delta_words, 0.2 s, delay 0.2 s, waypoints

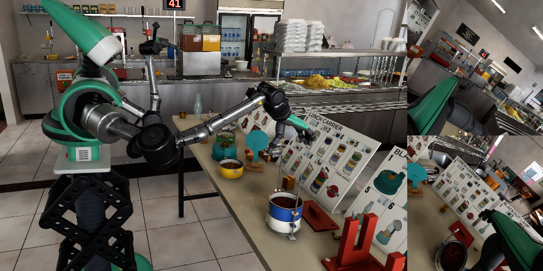R 268 366 885, 2 100 5, 85 -5 52, 96, tips 15 -26 114, 21 121 115, 4 121 116, -13 121 112, -28 118 91. L -154 115 1593, 75 17 64, 60 21 -77, 96, tips 15 12 123, 21 -106 124, 4 -106 125, -13 -107 122, -28 -104 102. Base. Camera 646, 1 35 94, 100 -2 0

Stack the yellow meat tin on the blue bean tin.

R left 34 up 2 away 104 tipaway 2 ccw 1 tipright 17t500499499i500500500m500500500r500499501l500499501 L down 1 tipaway 0
